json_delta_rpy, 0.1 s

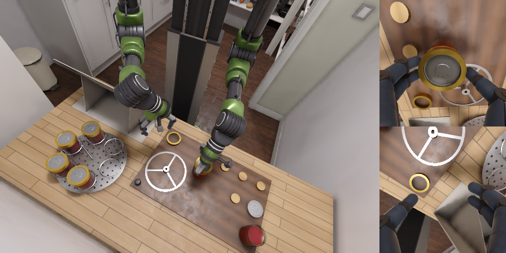R 349 -12 191, 0 0 -100, 53 -85 0, 78, tips 0 -48 145, 12 46 146, -12 47 146. L 404 207 123, -2 2 -100, 93 -37 -2, 65, tips 0 42 145, 12 -41 146, -12 -40 146. Base. Camera 703 122 800, -56 -2 -83, -26 95 15

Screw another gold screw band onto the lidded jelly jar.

{"left": {"position": {"x": -1.0, "y": -1.1, "z": -5.0}, "rotation": {"roll": -0.3, "pitch": 0.2, "yaw": 0.7}, "grip": 0.40}}
